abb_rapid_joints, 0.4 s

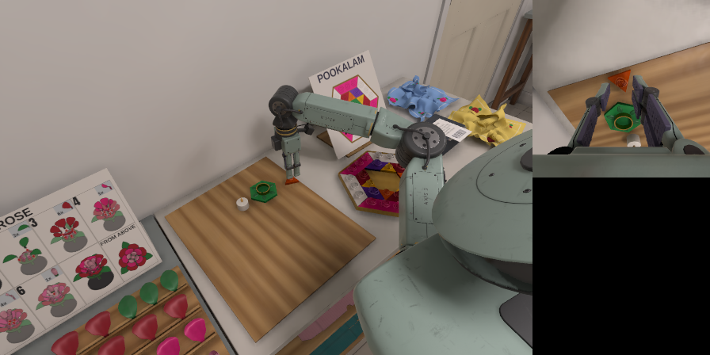R joints 46 110 -83 86 -70 98 136, 769 -4 66, 0 0 -100, -100 7 0, 36. Torso joints 461. Base. Camera 66 314 761, 69 -23 -68, -41 -90 -12
MoveAbsJ [46.2,110.4,-83.0,85.8,-70.1,98.0,136.2], vmax, fine, tool0;
g_MoveTo 36.0;
Set_torso [461.4];
Set_base [0.0,0.0,0.0];

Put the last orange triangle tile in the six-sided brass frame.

MoveAbsJ [46.7,109.2,-84.1,87.5,-71.0,96.4,136.8], vmax, fine, tool0;
